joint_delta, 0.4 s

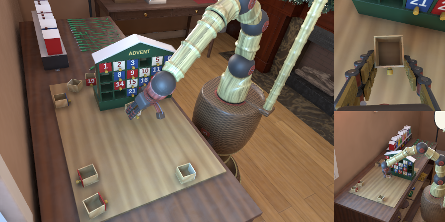R joints 0 6 41 81 -38 62 116, 586 -146 95, -6 -54 -84, -100 8 1, 49. Torso joints 134. Camera 1095 444 778, -58 -48 -65, -70 70 11

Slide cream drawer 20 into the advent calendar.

R570526493473486510502494
